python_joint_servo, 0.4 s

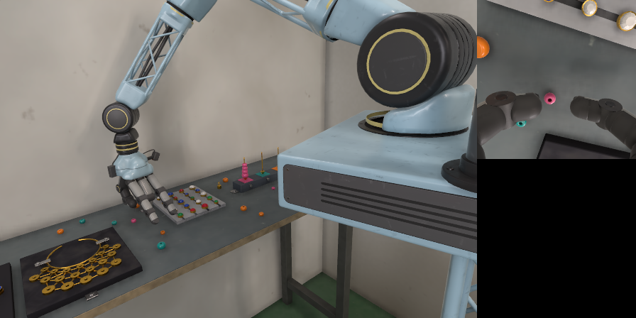R joints 11 57 30 97 -43 37 -137, 740 125 41, 0 0 -100, -100 1 0, 27, tips 0 -27 158, 30 125 156, 0 24 161, -30 125 157. Torso joints 609. Base. Camera -55 582 457, 62 -72 -31, -77 -63 -7
arm.servo_j([0.194, 1.003, 0.520, 1.701, -0.759, 0.648, -2.383])
arm.gripper.move(0.027)
arm.move_thumb(0.000, -0.027, 0.158)
arm.move_index(0.030, 0.125, 0.156)
arm.move_middle(0.000, 0.024, 0.161)
arm.move_ring(-0.030, 0.125, 0.157)
torso.move(0.609)
base.move(0.000, 0.000, 0.000)

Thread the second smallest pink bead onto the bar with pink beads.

arm.servo_j([0.164, 1.036, 0.517, 1.670, -0.776, 0.641, -2.390])
arm.move_index(0.030, 0.124, 0.156)
arm.move_middle(0.000, 0.023, 0.161)
